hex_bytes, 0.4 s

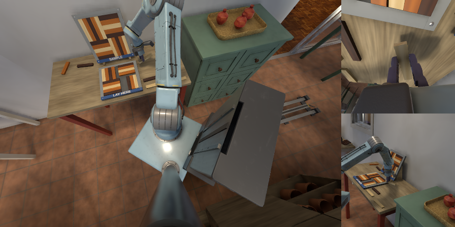R -201 618 661, 5 100 0, -62 3 78, 22. Camera 685, 0 93 37, 100 0 0

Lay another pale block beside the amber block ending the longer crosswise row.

A7D8666EE88F7C2476FF6
